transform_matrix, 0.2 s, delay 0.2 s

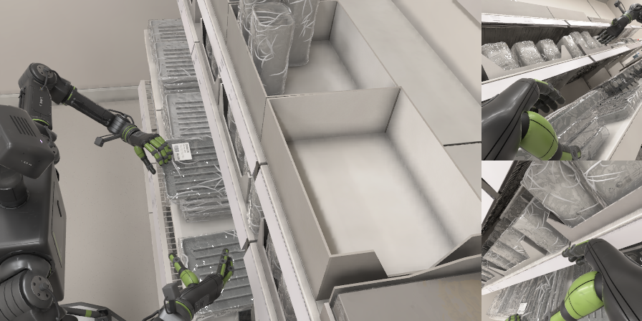R 417 -207 343, 1 99 -15, 99 -3 -11, 96, tips 15 -12 123, 21 106 124, 4 106 125, -13 107 122, -28 104 102. L 367 322 110, 44 -72 -54, -35 43 -84, 67, tips 15 -5 125, 21 -88 125, 4 -87 125, -12 -89 122, -28 -90 109. Camera 296 -883 1302, 20 69 -69, 98 -21 7
right matrix: 0.108 0.994 0.009 0.417 0.150 -0.025 0.988 -0.207 0.983 -0.105 -0.152 0.343; gripper: 0.096; thumb: 0.015 -0.012 0.123; index: 0.021 0.106 0.124; middle: 0.004 0.106 0.125; ring: -0.013 0.107 0.122; little: -0.028 0.104 0.102
left matrix: -0.830 -0.345 0.437 0.367 -0.554 0.425 -0.716 0.322 0.061 -0.837 -0.544 0.110; gripper: 0.067; thumb: 0.015 -0.005 0.125; index: 0.021 -0.088 0.125; middle: 0.004 -0.087 0.125; ring: -0.012 -0.089 0.122; little: -0.028 -0.090 0.109

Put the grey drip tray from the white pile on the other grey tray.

right matrix: 0.108 0.994 0.009 0.417 0.149 -0.025 0.988 -0.207 0.983 -0.105 -0.151 0.343
left matrix: -0.744 -0.257 0.617 0.372 -0.668 0.269 -0.694 0.337 0.013 -0.928 -0.372 0.109; gripper: 0.052; thumb: 0.015 -0.012 0.125; index: 0.021 -0.078 0.125; middle: 0.004 -0.079 0.125; ring: -0.012 -0.081 0.122; little: -0.028 -0.080 0.109
